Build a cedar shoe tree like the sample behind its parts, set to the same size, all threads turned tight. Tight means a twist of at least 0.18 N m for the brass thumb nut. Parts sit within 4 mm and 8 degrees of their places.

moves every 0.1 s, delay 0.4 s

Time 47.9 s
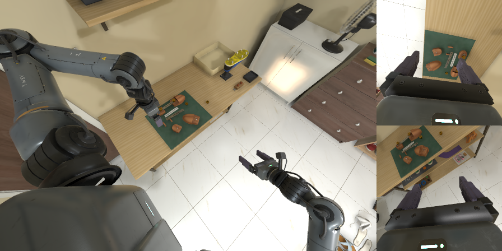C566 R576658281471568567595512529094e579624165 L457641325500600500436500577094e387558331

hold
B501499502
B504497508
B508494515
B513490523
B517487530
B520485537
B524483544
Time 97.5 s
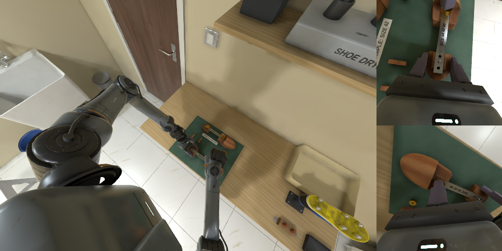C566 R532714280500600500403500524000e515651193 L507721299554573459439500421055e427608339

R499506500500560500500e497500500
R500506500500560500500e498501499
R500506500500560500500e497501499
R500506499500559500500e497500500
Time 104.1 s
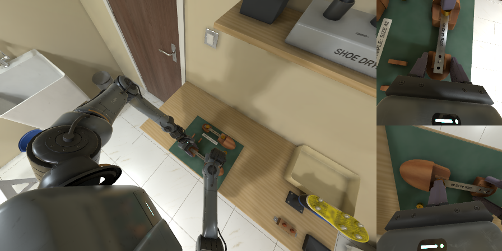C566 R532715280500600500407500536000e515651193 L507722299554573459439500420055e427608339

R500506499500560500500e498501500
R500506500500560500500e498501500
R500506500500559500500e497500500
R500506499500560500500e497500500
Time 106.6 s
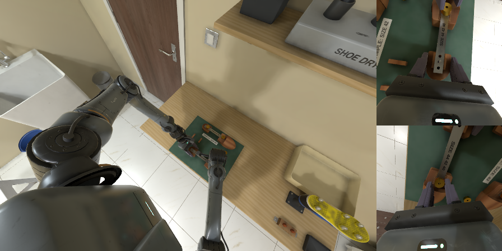C566 R531713280500600500493500600030e517651191 L507721299554573459439500421055e427608339

R500500500500445500500
R500500500499445500500
R500500500499445500500
R500500501500445501500
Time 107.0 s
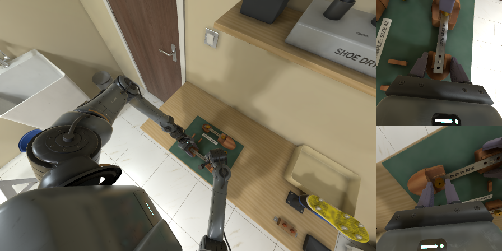C566 R531713280500600500420500560030e519651193 L507721299554573459439500421055e427608339

R500500500500446501500
R500500500500446500500
R500500500499446500500e510495508
R500501500499449500500e502498503
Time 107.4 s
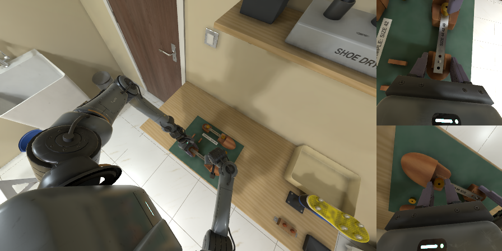C566 R532713280501600500401501490030e522649197 L507721299554573459439500421055e427608339

R499504500500469500500e501501498
R500507500500490500500e503501496
R500508500
R500508500
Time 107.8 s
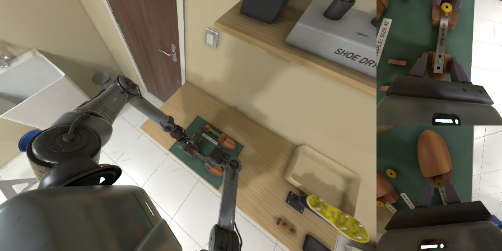C566 R532713280500600500442500419030e527647201 L507721299554573459439500421055e427608339

R501505499
R500502500
hold
hold
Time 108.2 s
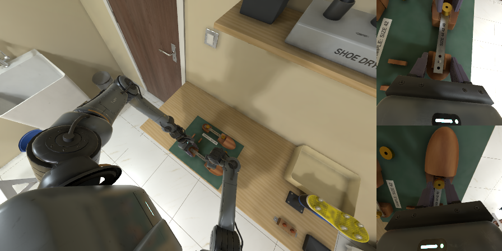C566 R531715281500600500466500406030e528647201 L507722299554573459439500421055e427608339

R500500500500500500487
hold
hold
hold
